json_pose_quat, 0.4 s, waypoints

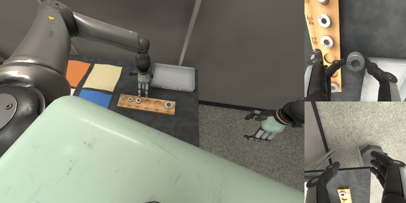R 416 -361 193, -1 0 -100, -97 -24 1, 77, tips 0 -48 145, 23 46 147, 0 47 147, -23 46 147. L 499 241 91, 1 1 -100, 97 24 1, 39, tips 0 30 145, 23 -87 141, 0 -27 146, -23 -78 145. Base. Camera 113 24 735, 41 17 -90, 39 -92 0
{"right": {"position": [0.416, -0.361, 0.193], "rotation": [0.001, 0.787, -0.617, -0.004], "gripper": 0.077, "thumb": [0.000, -0.048, 0.145], "index": [0.023, 0.046, 0.147], "middle": [0.000, 0.047, 0.147], "ring": [-0.023, 0.046, 0.147]}, "left": {"position": [0.499, 0.241, 0.091], "rotation": [0.001, 0.618, 0.786, 0.006], "gripper": 0.039, "thumb": [0.000, 0.030, 0.145], "index": [0.023, -0.087, 0.141], "middle": [0.000, -0.027, 0.146], "ring": [-0.023, -0.078, 0.145]}, "base": [0.000, 0.000, 0.000]}

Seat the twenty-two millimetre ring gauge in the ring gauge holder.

{"right": {"thumb": [0.000, -0.047, 0.145], "index": [0.023, 0.047, 0.147], "middle": [0.000, 0.046, 0.147]}, "left": {"position": [0.437, 0.203, 0.089], "rotation": [0.000, 0.618, 0.786, 0.004], "gripper": 0.025, "thumb": [0.000, 0.008, 0.138], "index": [0.023, -0.090, 0.140], "middle": [0.000, 0.004, 0.134], "ring": [-0.023, -0.079, 0.145]}}
